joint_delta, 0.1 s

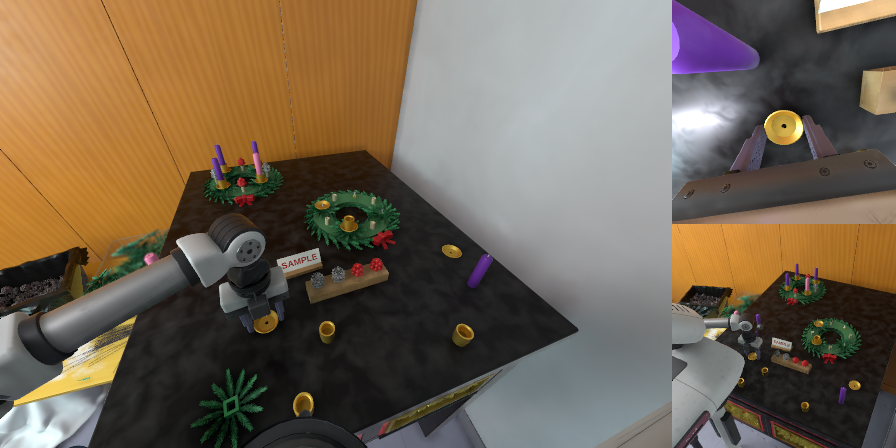R joints -78 101 76 139 72 91 -69, 541 33 16, 0 0 -100, 11 -99 0, 51. Torso joints 667. Base. Head -18 38. Camera 252 -27 471, 75 -25 -62, -31 -95 0

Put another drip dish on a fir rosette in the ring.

R499504490497490504501496 B500500500
